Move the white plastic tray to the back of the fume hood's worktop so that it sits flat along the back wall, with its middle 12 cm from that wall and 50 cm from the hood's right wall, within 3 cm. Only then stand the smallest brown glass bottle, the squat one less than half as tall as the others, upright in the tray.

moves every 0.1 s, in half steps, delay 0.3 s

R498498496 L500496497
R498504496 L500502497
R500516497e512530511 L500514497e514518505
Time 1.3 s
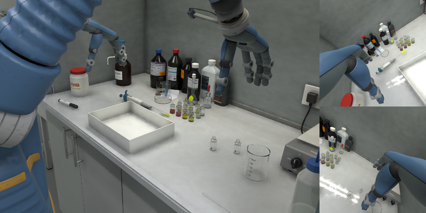C523 R570585494500600500575500566154t526483696i537667699m507668700r478668694e500468384 L443598595500600500425500434153t526517696i537333699m507332700r478331694e313493568

R500536497e512548511 L498534496e514536505
R500552497e512562511 L498550496e514550505
R498558496e511562512 L500556497e516554506
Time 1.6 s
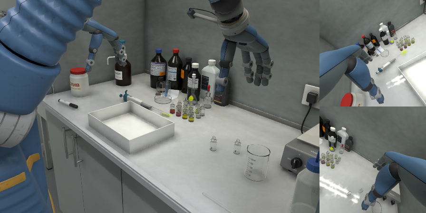C523 R570585494500600500575500566154t526483696i537667699m507668700r478668694e500468384 L443598595500600500425500434153t526517696i537333699m507332700r478331694e313494568

R498550496e509560511 L500550497e514552505
R498542496e510558506 L498542496e513550503
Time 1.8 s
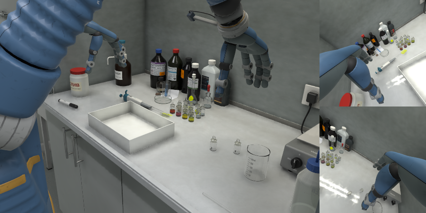C523 R570589494500600500575500566154t526483696i537667699m507668700r478668694e500473384 L443602595500600500425500434153t526517696i537333699m507332700r478331694e313498568

R500524497e511550502 L498524496e510540501
hold
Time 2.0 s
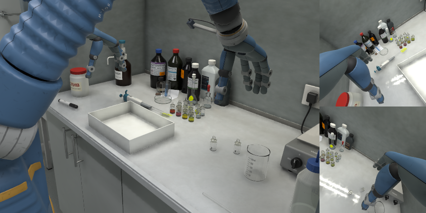C523 R570595494500600500575500566154t526483696i537667699m507668700r478668694e500478385 L443608595500600500424500434153t526517696i537333698m507332700r478331694e313503568

hold
hold
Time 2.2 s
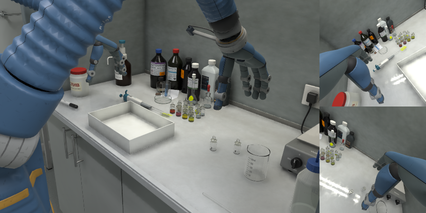C523 R570599494500600500575500566154t526483696i537667699m507668700r478668694e500482384 L443612595500600500425500434153t526517696i537333698m507332700r478331694e313507568

hold
hold
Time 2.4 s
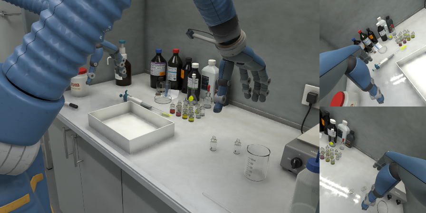C523 R570600494500600500576500566154t526483696i537667699m507668700r478668694e500483384 L443612595500600500425500434153t526517696i537333698m507332700r478331694e312508568

L500498497
Li499500500m500502500
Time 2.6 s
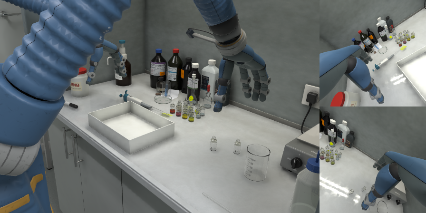C523 R570599494500600500576500566154t526483696i537667699m507668700r478668694e500483384 L443612595500600500425500434153t526517696i537333698m507332700r478331694e313508568

Li497500500m500523499r500513502
Li493500499m500564480r500559493
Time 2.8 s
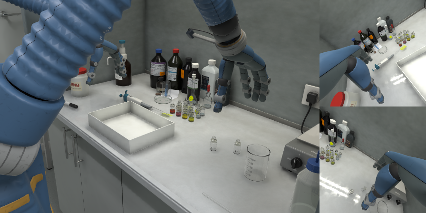C523 R570600494500600500575500566154t526483696i537667699m507668700r478668694e500483384 L443613595500600500425500434153t526517696i537333698m507332700r478331694e313508568

Li492500499m502584444r502597452
Li493500499m504564428r503579421
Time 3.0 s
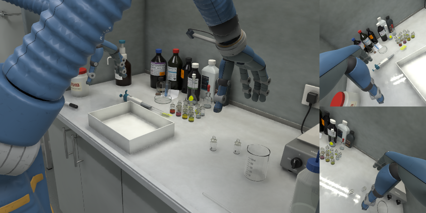C523 R570600494500600500575500566154t526483696i537667699m507668700r478668694e500483384 L443613595500600500425500434153t526517696i536333698m507335700r478332694e313508568

Li497500500m503527448r503535433
Lr502504466
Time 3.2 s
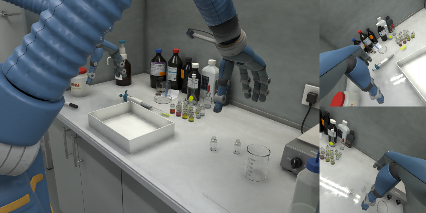C523 R570600494500600500575500566154t526483696i537667699m507668700r478668694e500483384 L443613595500600500425500434132t526517696i531334698m507385687r478378691e313508568

Lm500501493r501500487
Lr500500494
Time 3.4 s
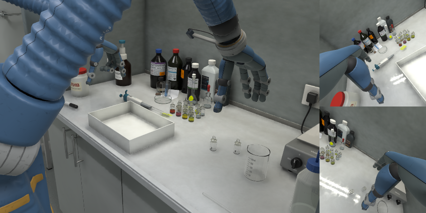C523 R570600494500600500575500566154t526483696i537667699m507668700r478668694e500483384 L443612595500600500425500434111t526518696i527333697m510428632r480435629e313508568

R494498498t500508502i500492501m500492500r500492500 L501496498500498497500t500492502i500507502m500500499r500500497
R482500500501500498500t500511502i500489501m500488500r500488500 L505496504500492494500t500488502i500511502
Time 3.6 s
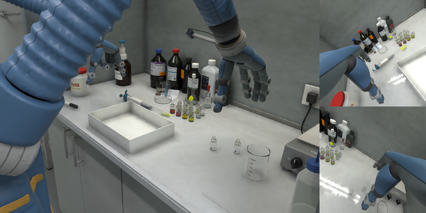C523 R570600494500600500575500566154t526483696i537667699m507668700r478668694e500483384 L443612595500600500425500434110t526518696i527333698m511430622r482436611e313508568

R463502505503498497500t500511501i500488500m500488500r500488500 L509496508499484489500t500489501i500510501
R445504508504498495500t500511500i500488500m500488500r500488500 L512494513499474483500t500489500i500513500
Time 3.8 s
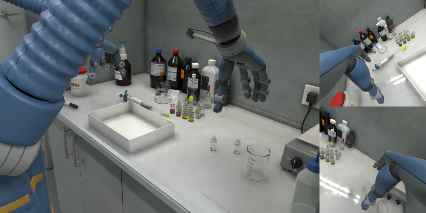C523 R570600494500600500575500566154t526483696i537666699m507667700r478668694e500483384 L443613595500600500425500434109t527517696i527334698m510430620r482436607e313508568

R428504509505498494500t500510499i500488500m500488500r500488500 L515492516499468477500t500490500i500512500
R417506510505498494500t500510500i500488500m500488500r500488500 L517492517498466475500t500489500i500512500
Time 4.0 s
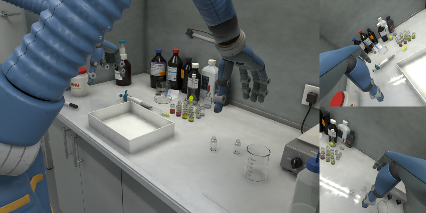C523 R568600495500600501575499566136t527494698i537655700m507656700r478657694e497481385 L444612596503600499428502431093t527506698i527345700m511430620r482435607e313508568

R410508509505498494500t500511500i500488500m500488500r500488500 L520492517498466475500t500489500i500512500
R407510509505498494500t500512500i500488500m500488500r500488500 L520492517500466476500t500490500i500512500
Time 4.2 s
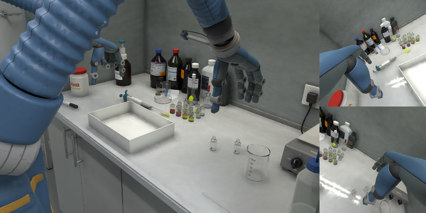C523 R564601496502600502575497566124t527499698i537648700m507650700r478651694e491477388 L445612597508600499433505426084t527501698i527351700m511430620r482435607e312509568

R409510510505498494500t500510500i500488500m500488500r500488500 L521494516500466476500t500490500i500512500
R413510508504498495500t500510500i500488500m500488500r500488500 L519494514499466477500t500491500i500512500
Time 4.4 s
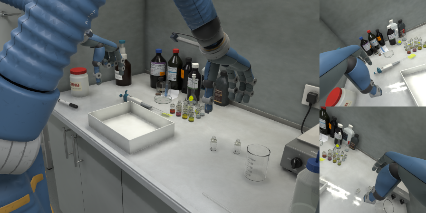C523 R556601497504600504574494567110t527506698i537640700m507642700r478643694e480473395 L448612599516599500442509419074t527494698i527359700m511430620r482435607e312510569

R416510508502498494500t500510500i500488500m500488500r500488500 L519494514499468477500t500491500i500512500
R413512508503498497500t500510500i500488500m500488500r500488500 L521492516499468477500t500491500i500512500
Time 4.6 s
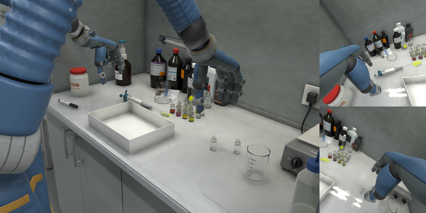C523 R547602498506600507574491567094t527514698i537632700m507634700r478634694e464469404 L450611601524597501453513413063t527488698i527367700m511430620r482435607e314511570

R409514510504498495500t500510500i500488500m500488500r500488500e386520563 L522492514498466475500t500491500i500512500e534522519
R407512512504498495500t500510500i500495500m500489500r500489500e398522546 L522492514498466475500t500490500i500505500e538522520
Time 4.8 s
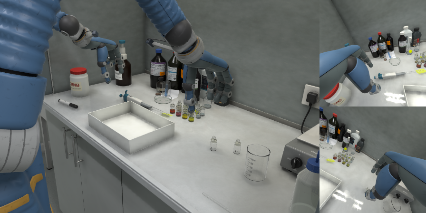C523 R540603500508599509573488567080t527519698i537624700m507626700r478626694e450469413 L452611603530595504464515408053t527482698i527375700m511430620r482435607e316512572

R409512510504496495500t500510500i500495500m500495500r500495500e420516528 L521494513498466475500t500489500i500505500
R417510510503496497500t500510500m500496500r500497500e455504503 L519494512499470477500t500500499i500502500
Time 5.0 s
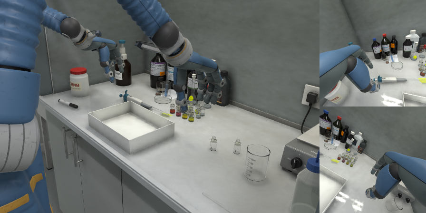C523 R530604501511599511572484567062t527527698i537614700m507616700r478616694e436471420 L455610606539592508478517404041t527474698i527385700m511430620r482435607e318514573

R427510508504496498500t500503499i500495499e486492485 L518494510499472480500t500493499i501510499m500500498r500500498
R435508507503496500500t500501500i500499500e509486478 L516494509500476484500t500497500i500502500m499500500r500500499
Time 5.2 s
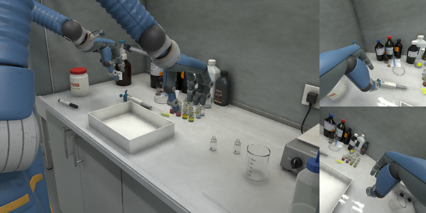C523 R522605503514598513571481568051t527534698i537612700m507611700r478611694e425473424 L457610607545589511490518402033t527468698i527387700m511430620r482435607e321516574

R447506506503496500500t500504500i500498500e520484477 L513494506501480487500t501489499i501507499m500500498r500500498
R455504506t501512498i500495499m500497499e535482475 L510496504499484489500t500499500i499496500m500500501r500500501
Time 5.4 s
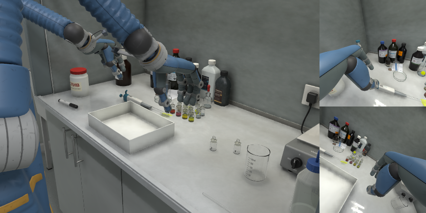C523 R516606504515598514571479568045t527538698i537610700m507610700r478610694e420474424 L459609609549586514498517402032t527468698i528389700m511430620r482435607e325516575

R459502504502498501500t500501500i500499500m500500499e546482471 L509496505498486490500t500499500
R460502503502498501500t499497500i500503500m500501500e552480471 L509496505499488492500
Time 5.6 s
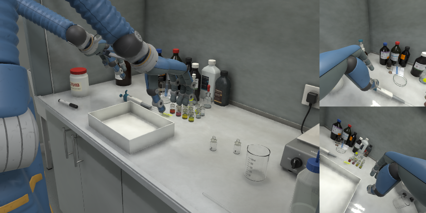C523 R511607504516597516570477568045t527538698i537608699m507609700r478610694e418473422 L460609610552584518507517402026t527463698i528392700m510430619r482435605e328516576

R454502504503498500500t499495501i500504501e552482474 L510496506499484489500
R437506506504496498500e548486476 L515494508499476483500
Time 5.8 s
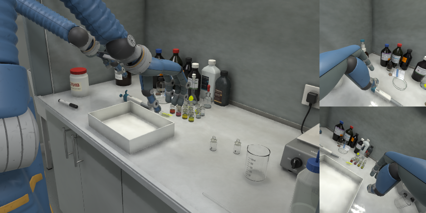C523 R506608505517597516569476568035t527545697i537605699m507607699r478610694e420471419 L462609611554582521513516402025t527461697i528390699m511430619r482436606e330517576

R418508508505496497500e538490481 L520494510499470477500
R410510509505496497500e528496490 L523494513499466477500
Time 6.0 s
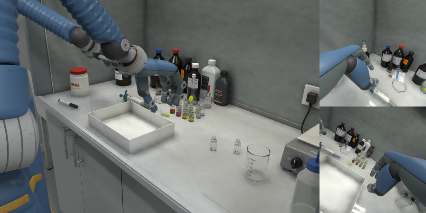C523 R504608506518597517569476568041t527541698i537608699m507608699r478610694e423469416 L462609612555581522517515403025t527461698i528389700m511430620r482435606e332517576

R407512509505496497500e520498502 L525494514500464476500
R407514512505496497500e523502510 L525494514498464475500
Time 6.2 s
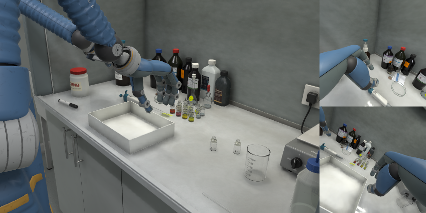C523 R498608507519596519568473568043t526540698i537609700m507609699r478610694e425468413 L464608613558577526526513404025t527461698i528389700m511430620r482435606e337518577

R407518512504496498500e532506518 L526496512498464475500
R409524513504496501500e544510525 L526496515498466475500
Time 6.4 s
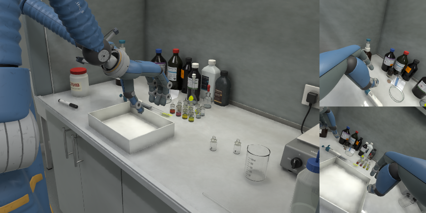C523 R490609508521596521567470568043t526540698i537609700m507609699r478610694e425467412 L466607615560573532537510408025t527461698i528389700m511430620r482435606e343519577

R412528513504496501500e555516535 L535498520500466476500
R413536511e565524547 L551508536499468477500
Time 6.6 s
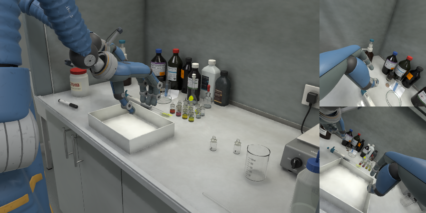C523 R479611510524594523566467568043t526540698i537609700m507609699r478610694e426468413 L469607617562567541551505414025t527461698i528389700m511430620r482435606e350520577

R419538511502496501500e569530555 L567520551497472482500
R428538512e566532558 L576532562499482489500
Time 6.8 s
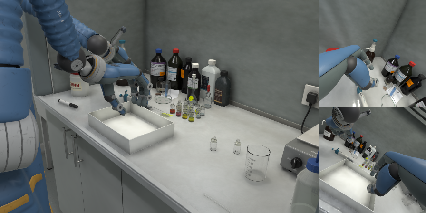C523 R473613511524594524566466567043t526540698i537609700m507609699r478610694e429469416 L471607619562563546558501419025t527461698i528389700m511430620r482435606e357522577

R443534511e559532554 L572534561501492493500
R457526507e551528542 L556526549
